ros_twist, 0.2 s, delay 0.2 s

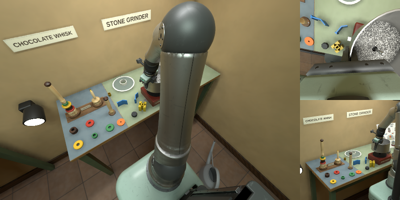R 464 -180 160, 20 4 -98, 31 -95 2, 5. Camera -4 107 700, 52 -35 -78, -55 -83 0

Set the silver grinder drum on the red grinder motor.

twist: {linear: {x: 0.000, y: -0.002, z: -0.023}, angular: {x: 0.00, y: 0.00, z: 0.00}}
gripper: {position: 0.000}
